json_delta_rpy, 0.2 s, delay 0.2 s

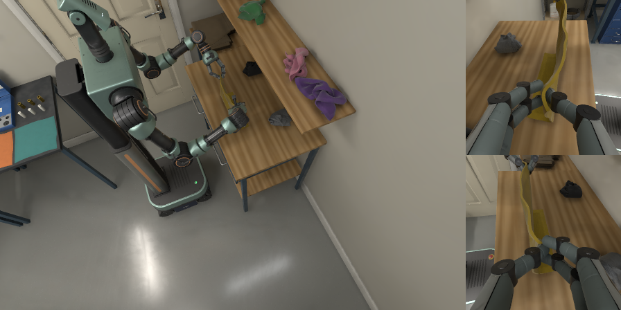R 518 -126 1013, 20 72 -66, 98 -15 14, 0, tips 0 -1 144, 12 6 146, -12 0 145. L 519 119 997, 20 -72 -66, -98 -15 -13, 0, tips 0 8 146, 12 -8 148, -12 -5 146. Base. Camera 263 -921 2148, 11 43 -90, 93 -36 -6

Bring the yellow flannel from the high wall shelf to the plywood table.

{"right": {"position": {"x": -10.7, "y": 0.0, "z": -10.0}}, "left": {"position": {"x": -10.3, "y": -0.1, "z": -10.0}}}
